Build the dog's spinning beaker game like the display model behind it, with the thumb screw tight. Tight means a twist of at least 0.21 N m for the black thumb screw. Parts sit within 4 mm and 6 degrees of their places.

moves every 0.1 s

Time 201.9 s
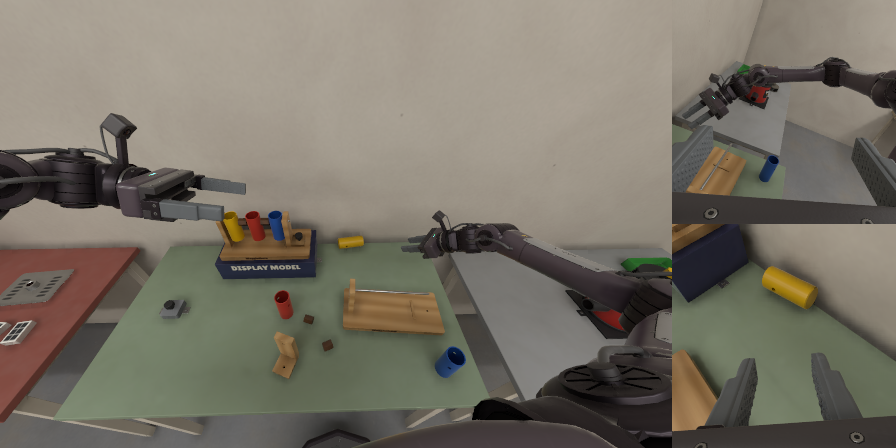C543 R558650382441564549564500577042e611575278 L455555321598519504510470405110e372567243

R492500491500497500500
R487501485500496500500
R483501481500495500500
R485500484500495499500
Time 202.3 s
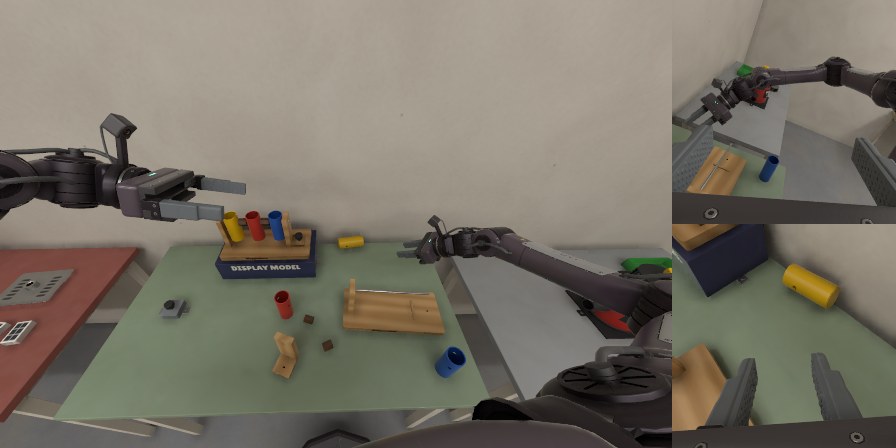C543 R552651376438564545559500581042e612574277 L455555321598519504510470405110e372567243

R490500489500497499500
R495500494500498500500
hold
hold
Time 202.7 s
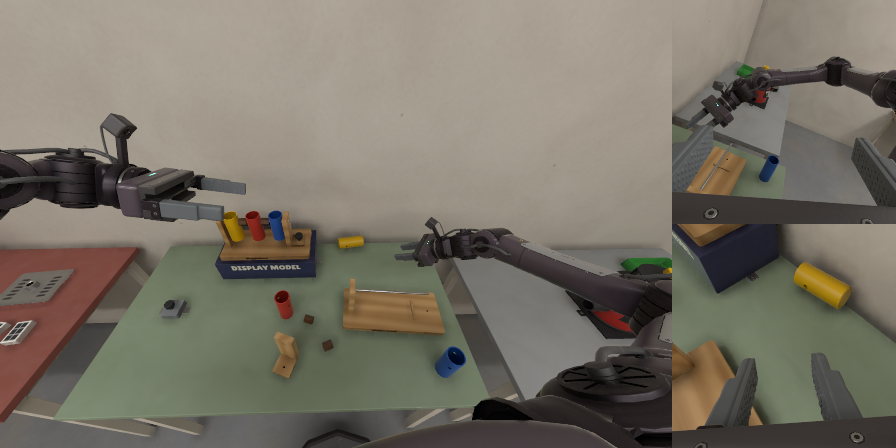C543 R550652375437565543557500582042e612573277 L455555321598519504510470405110e372567243

hold
hold
B500500506
B500500516
B500500529
